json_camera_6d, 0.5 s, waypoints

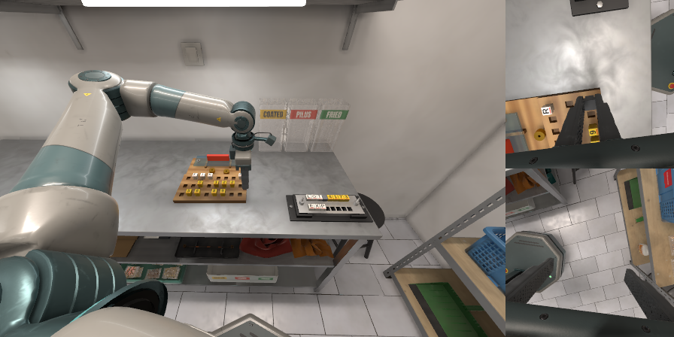R 571 254 184, 0 76 65, 91 27 -31, 128. L -27 54 636, 0 75 66, 0 66 -75, 20. Base. Head 24 41. Camera 551, 0 -75 -66
{"right": {"position": [0.571, 0.254, 0.184], "rotation": [0.408, -0.598, 0.690, 0.913, 0.267, -0.308], "gripper": 0.128}, "left": {"position": [-0.027, 0.054, 0.636], "rotation": [1.000, -0.002, -0.003, -0.001, 0.657, -0.754], "gripper": 0.020}, "base": [0.000, 0.000, 0.000], "head": [0.420, 0.713]}

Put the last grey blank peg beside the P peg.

{"right": {"position": [0.573, 0.254, 0.185], "rotation": [0.408, -0.598, 0.690, 0.913, 0.268, -0.308], "gripper": 0.128}, "left": {"position": [0.181, 0.066, 0.583], "rotation": [1.000, 0.008, -0.006, -0.010, 0.656, -0.755], "gripper": 0.000}, "base": [0.000, 0.000, 0.000], "head": [0.417, 0.713]}
